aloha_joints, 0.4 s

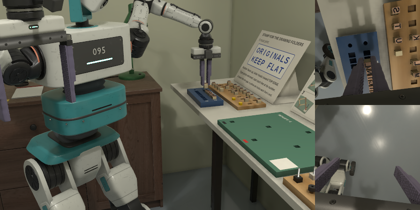R joints 152 52 -131 92 -55 102 -150, 417 -344 287, 0 0 -100, 0 -100 0, 128. L joints 54 139 -80 110 112 -68 -66, 104 620 67, 0 0 -100, 56 83 0, 16. Torso joints 304. Base. Camera 1031 -629 500, -67 67 -33, 71 70 -3
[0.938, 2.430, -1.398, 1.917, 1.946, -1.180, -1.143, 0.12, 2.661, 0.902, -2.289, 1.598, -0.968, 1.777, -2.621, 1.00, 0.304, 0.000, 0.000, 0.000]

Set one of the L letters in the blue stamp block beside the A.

[0.941, 2.419, -1.418, 1.921, 1.933, -1.160, -1.140, 0.00, 2.661, 0.902, -2.289, 1.597, -0.968, 1.777, -2.621, 1.00, 0.304, 0.000, 0.000, 0.000]
